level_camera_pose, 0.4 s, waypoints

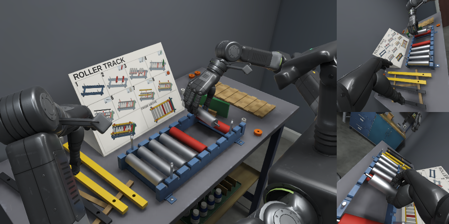R 120 551 818, -10 99 -8, -76 -13 -64, 29, tips 15 24 124, 21 68 125, 4 68 125, -12 67 122, -28 65 109. L -171 409 464, 1 98 17, -8 17 -98, 96, tips 15 12 123, 21 -106 124, 4 -106 125, -13 -107 122, -28 -104 102. Base. Camera 693, 1 56 83, 100 -2 0
R530638455490599492424487436029t500500500i500500500m500500500r500500500l500500500 L457602366501598517492517402096t500500500i500500500m500500500r500500500l500500500 B500500500

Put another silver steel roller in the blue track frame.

R529650451492599491430488429014t501521494i499488496m500496499r500497499 L457602366501599517492517402096
